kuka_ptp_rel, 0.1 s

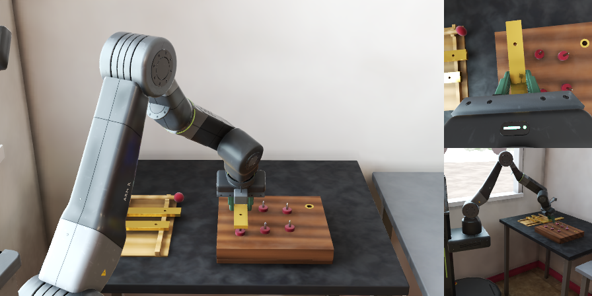R joints 16 42 81 24 34 -45, 644 -175 890, 47 10 -87, 21 -98 0, 31. Torso joints 408. Camera -633 -439 1644, 88 21 -42, 23 -97 -1

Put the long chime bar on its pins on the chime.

PTP_REL {A1 0.28, A2 0.07, A3 0.22, A4 1.12, A5 -0.17, A6 -1.07}
GRIP(0.2)
